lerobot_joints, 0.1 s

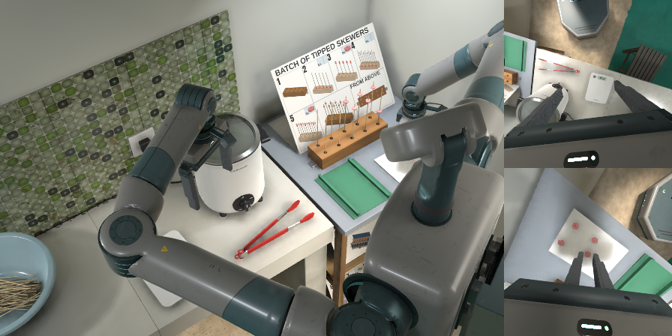R joints -2 92 -47 92 91 -41 -1, 317 -700 45, 0 0 -100, -3 100 0, 24. L joints 97 11 -84 92 -82 97 -98, 577 -38 411, 0 0 -100, 0 100 0, 128. Torso joints 813. Base. Camera -92 690 1518, 41 -54 -74, -85 -53 -8
{"right_j1.pos": -1.9, "right_j2.pos": 92.3, "right_j3.pos": -47.2, "right_j4.pos": 92.3, "right_j5.pos": 90.9, "right_j6.pos": -40.6, "right_j7.pos": -0.9, "right_grip.pos": 18, "left_j1.pos": 97.5, "left_j2.pos": 11.2, "left_j3.pos": -84.2, "left_j4.pos": 92.0, "left_j5.pos": -82.5, "left_j6.pos": 96.9, "left_j7.pos": -98.3, "left_grip.pos": 100, "t1.pos": 812.7, "forward.pos": 0.0, "left.pos": 0.0, "turn_left.pos": 0.0}

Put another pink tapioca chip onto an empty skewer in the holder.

{"right_j1.pos": -1.8, "right_j2.pos": 92.0, "right_j3.pos": -47.1, "right_j4.pos": 92.0, "right_j5.pos": 90.8, "right_j6.pos": -40.8, "right_j7.pos": -0.8, "right_grip.pos": 18, "left_j1.pos": 97.5, "left_j2.pos": 11.2, "left_j3.pos": -84.2, "left_j4.pos": 92.0, "left_j5.pos": -82.5, "left_j6.pos": 96.9, "left_j7.pos": -98.3, "left_grip.pos": 100, "t1.pos": 812.7, "forward.pos": 0.0, "left.pos": 0.0, "turn_left.pos": 0.0}
